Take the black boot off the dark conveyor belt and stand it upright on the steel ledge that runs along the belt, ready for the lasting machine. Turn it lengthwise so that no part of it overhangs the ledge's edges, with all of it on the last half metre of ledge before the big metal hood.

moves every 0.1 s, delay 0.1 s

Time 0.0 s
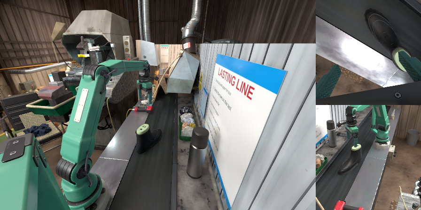C525 R479588450500600500560500420110

hold
R500503496500499500500
R500508489500497500500
R501516477500492500500
R501524465500487500500
R502531456500483500500
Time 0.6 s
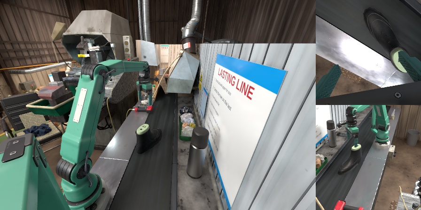C525 R479591446500600500564500423110

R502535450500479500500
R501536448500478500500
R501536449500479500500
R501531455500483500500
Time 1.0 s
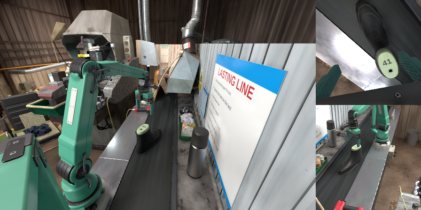C525 R480600433500600500577500437110

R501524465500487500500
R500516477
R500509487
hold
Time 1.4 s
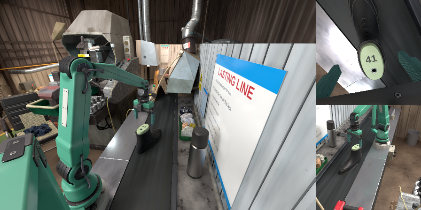C525 R480609420500600501587500451110

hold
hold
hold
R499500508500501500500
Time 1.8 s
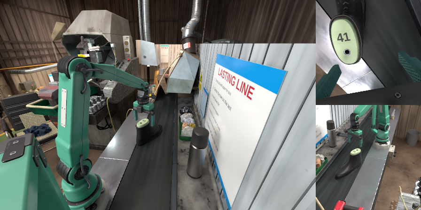C525 R480610419500600500587500451110

R498500515500502500500
R496500526500505500500
R495500531500507500500
R495500531500507500500
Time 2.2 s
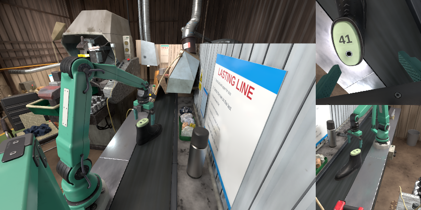C525 R479610424500600500586500448110

R495500526500505500500
R497500517500503500500
R498500509
hold
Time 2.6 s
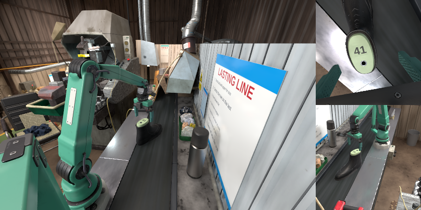C525 R478610432500600500583500444110

hold
hold
R503505505
R506510511
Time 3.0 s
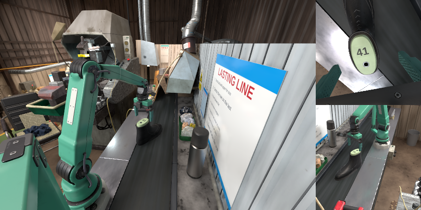C525 R478610433500600500582500443110

R509519519
R512527525
R513538528
R513545527
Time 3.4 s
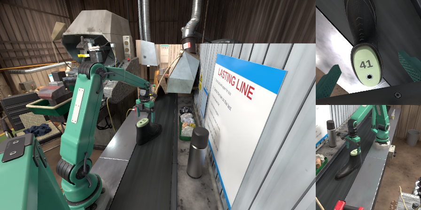C525 R481616439500600500582500443110

R510547521
R507544514
R503536507
R501527503
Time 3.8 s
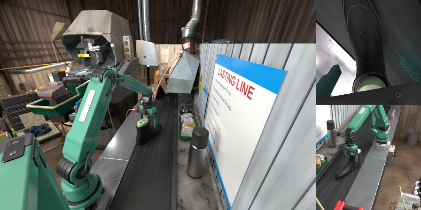C525 R484630445500600500582500443110

R500517501
hold
hold
R500501500500500500460
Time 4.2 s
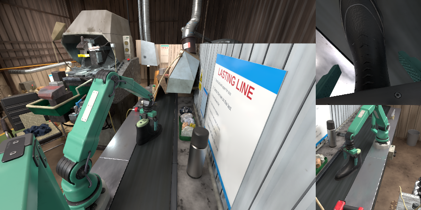C525 R484636446500600500582500443110

R500500499500500500460
R500500499500500500460
R500500500500500500460
R500500500500500500460
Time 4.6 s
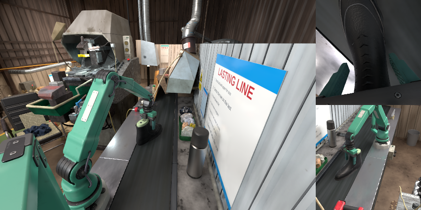C525 R484636445500600500582500443070

R500500500500500500460
R501500500500500500490
R501500500500500500490
R501499500500500500490
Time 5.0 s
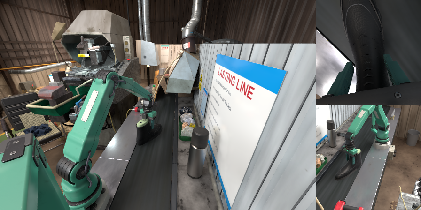C525 R484636446500600500582500443057

R501495500500500500490
R501489500500500500490
R501481500
R501473501
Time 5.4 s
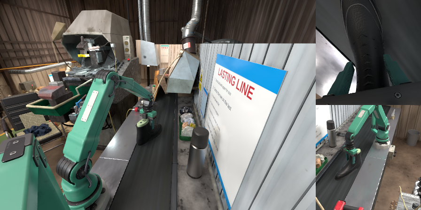C525 R484635445500600500582500443056

R500473501
R500474500
R500481500
hold
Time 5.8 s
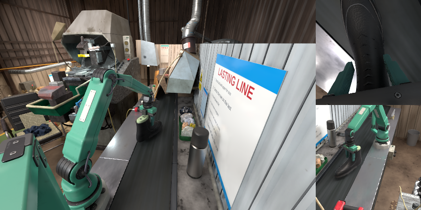C525 R484627445500600500582500443056

hold
hold
hold
R493497504499498500500
R486497509499496500500
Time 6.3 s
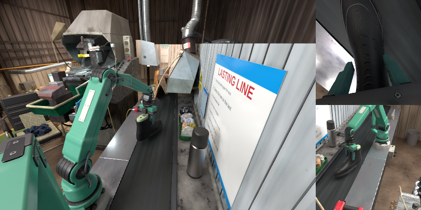C525 R484626445500600500582500443056

R474496517499492500500
R466496523500488500500
R457495529500483500500
R452495532500479500500
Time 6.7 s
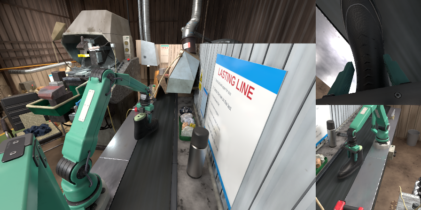C525 R476626451500600500587500451056

R448495534500477500500
R447496535500477500500
R447500535500479500500
R450505533500482500500
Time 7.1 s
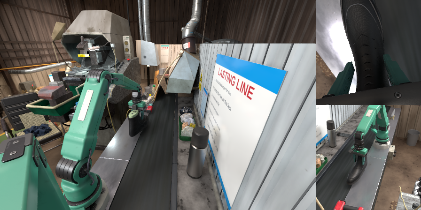C525 R462625460500600500596500471056

R460514526500488500500
R472520519
R485522510
R493518505
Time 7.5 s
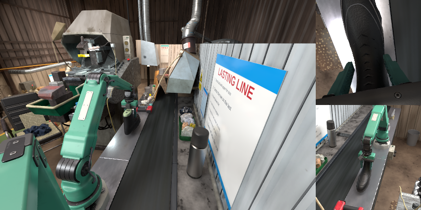C525 R448629469500600500599500487056

R498511502
hold
hold
hold
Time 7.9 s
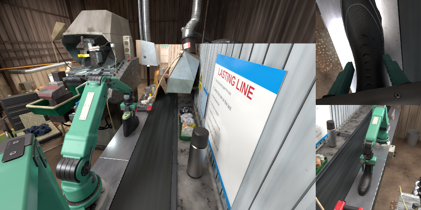C525 R447635471500600500599500487056

R500501499500500500540
R500501499500500500540
R500501499500500500540
R500501499499500500540
R500501500499500500522
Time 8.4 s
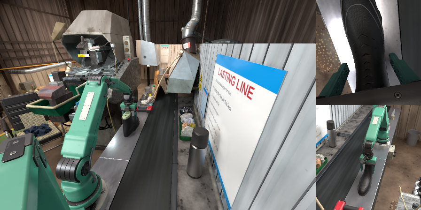C525 R447635471500600501599500487096

R500501500
hold
hold
R500499500
R500490500
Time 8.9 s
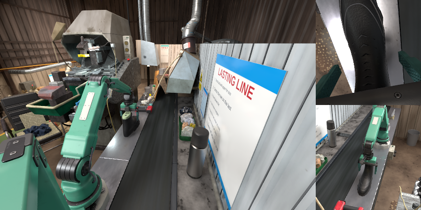C525 R447635471500600500599500487110

R500477500
R500459500
R500445500
R500435500
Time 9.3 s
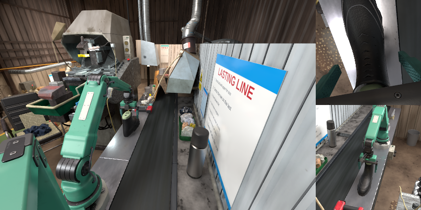C525 R447627471500600500599500487110

R500434500
R500442500
R500455500
R500473500
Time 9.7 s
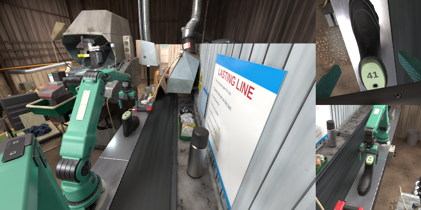C525 R447609471500600500599500487110

hold
R500495500
hold
hold
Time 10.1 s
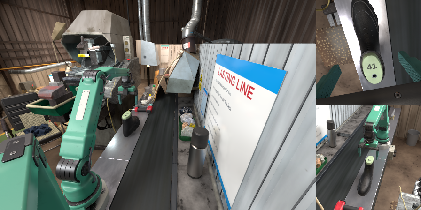C525 R447602471500600500599500487110

hold
hold
hold
hold
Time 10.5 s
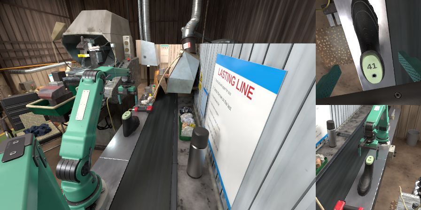C525 R447602471500600500599500487110

hold
hold
hold
hold
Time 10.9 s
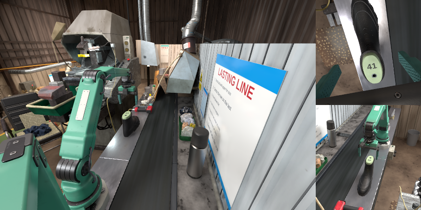C525 R447602471500600500599500487110

done
